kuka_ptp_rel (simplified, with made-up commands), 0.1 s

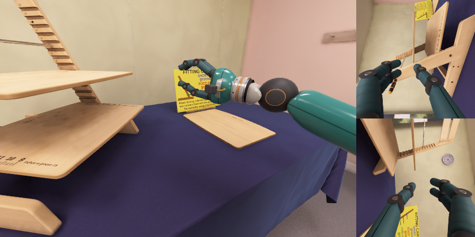R joints -9 36 17 124 46 -17 -2, 469 -400 281, 99 12 5, -4 -2 100, 29, tips 0 -8 153, 12 38 147, -12 38 147. L joints 14 69 -19 111 -17 21 79, 491 230 284, 63 -78 -1, 3 4 -100, 25, tips 0 4 152, 12 -38 147, -12 -38 147. Torso joints 483. Base. Head -46 22. Camera 174 -66 338, 65 -67 -37, -72 -70 0

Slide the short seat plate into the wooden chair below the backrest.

R: PTP_REL {A1 0.04, A2 -0.15, A3 0.02, A4 0.15, A5 -0.15, A6 -0.18, A7 0.01}
R: GRIP(28.7)
L: PTP_REL {A1 -0.13, A2 -0.03, A3 0.14, A4 -0.08, A5 0.04, A6 0.16, A7 -0.05}
L: GRIP(24.8)
SET_base({forward -4.5, left -8.9, turn_left 0.58})
